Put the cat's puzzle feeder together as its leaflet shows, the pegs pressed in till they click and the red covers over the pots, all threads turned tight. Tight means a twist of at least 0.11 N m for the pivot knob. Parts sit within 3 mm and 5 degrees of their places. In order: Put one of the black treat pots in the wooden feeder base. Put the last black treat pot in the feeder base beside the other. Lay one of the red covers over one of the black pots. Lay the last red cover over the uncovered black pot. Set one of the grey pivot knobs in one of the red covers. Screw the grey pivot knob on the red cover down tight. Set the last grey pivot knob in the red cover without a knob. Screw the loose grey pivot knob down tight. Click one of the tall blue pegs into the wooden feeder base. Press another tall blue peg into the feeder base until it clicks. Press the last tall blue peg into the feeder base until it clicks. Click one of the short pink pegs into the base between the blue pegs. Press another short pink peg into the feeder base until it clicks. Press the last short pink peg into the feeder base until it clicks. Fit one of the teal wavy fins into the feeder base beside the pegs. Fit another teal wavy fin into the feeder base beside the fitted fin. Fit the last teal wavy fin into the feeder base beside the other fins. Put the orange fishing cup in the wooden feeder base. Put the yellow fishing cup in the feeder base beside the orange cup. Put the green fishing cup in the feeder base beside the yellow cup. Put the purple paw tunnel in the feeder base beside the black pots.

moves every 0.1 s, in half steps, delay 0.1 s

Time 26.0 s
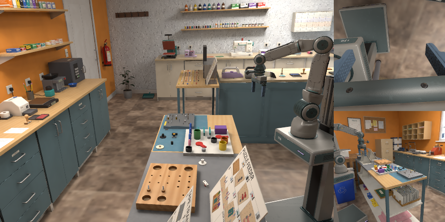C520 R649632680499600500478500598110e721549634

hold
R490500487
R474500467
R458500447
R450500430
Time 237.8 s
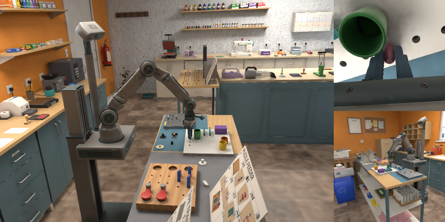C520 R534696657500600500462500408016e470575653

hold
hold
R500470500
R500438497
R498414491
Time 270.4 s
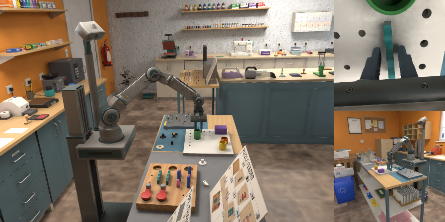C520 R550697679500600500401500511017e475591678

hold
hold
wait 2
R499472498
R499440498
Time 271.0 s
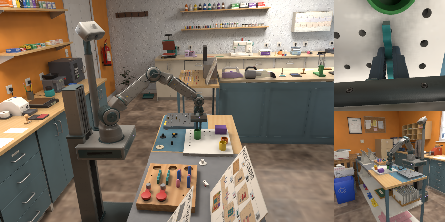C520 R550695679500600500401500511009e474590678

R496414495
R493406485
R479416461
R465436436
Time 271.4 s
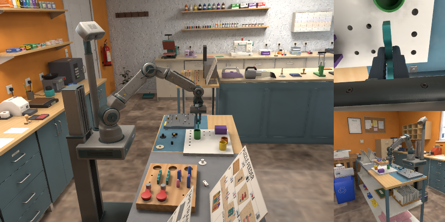C520 R548676675500600500401500511009e468580674

R456462415501502502500
R453484408
R450496404
R448500406e474470467
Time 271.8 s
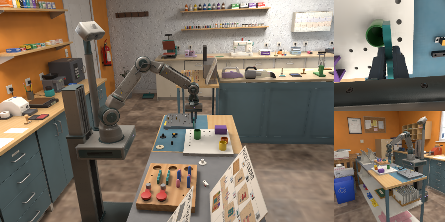C520 R539671658500600501401500512009e462572667

R450500404
R451500406
R450500404
R450500404
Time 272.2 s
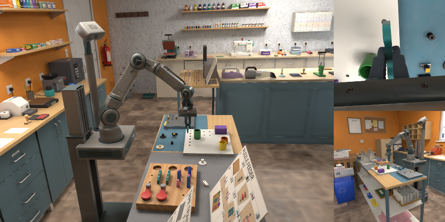C520 R526671635500600500401500512009e455564657

R450500404
R450500404
R448500406
R451500406500502500500
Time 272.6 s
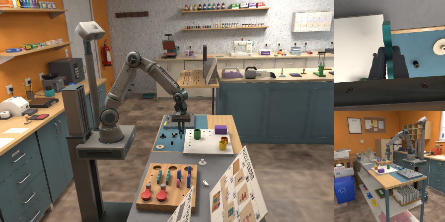C520 R515671614500600500401500512009e452561648

R451500406
R450500404
R450498404
R451500406
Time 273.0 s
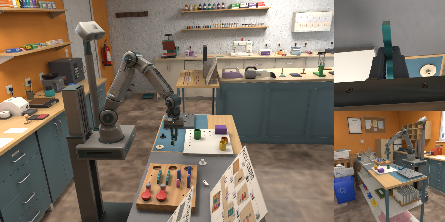C520 R504671593500600500401500513009e449559639

R451500406
R450500404
R450500404
R450500404500502500500
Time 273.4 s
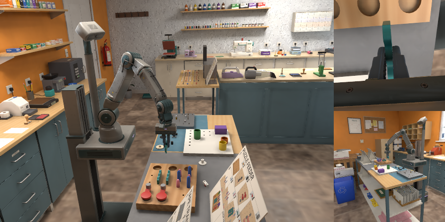C520 R492671573500600500401500513009e449560629

R451500406
R451500406
R451506406
R451516409
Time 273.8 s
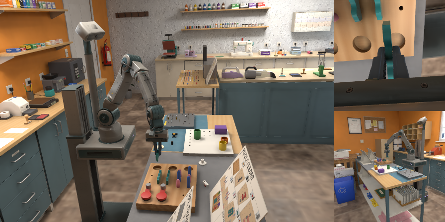C520 R483671555500600500401500514009e450562621

R459540423
R470564440
R484570467
R494558487
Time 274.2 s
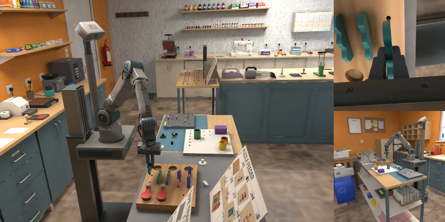C520 R474683539500600500401500514009e455570606

R499532498
hold
hold
hold
hold
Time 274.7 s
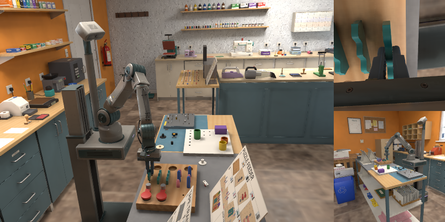C520 R474688539500600500401500514009e456572604

R500504500
R500506500
R499508498
R499510498
R500512500
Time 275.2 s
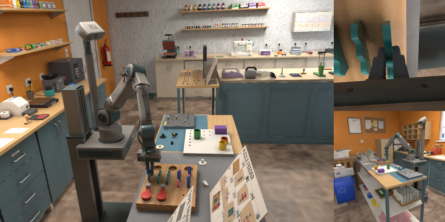C520 R474689538500600500401500514009e457572603

R501512502
R500510500
R498510501
R500510500
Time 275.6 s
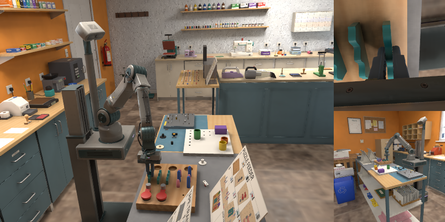C520 R474691538500600500401500514009e458574602

R500508500
R500504500
hold
hold
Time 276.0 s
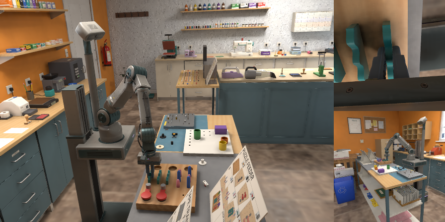C520 R474693538500600499401500514009e458574602

R500502500503502500511
hold
R500502500500500500500
hold
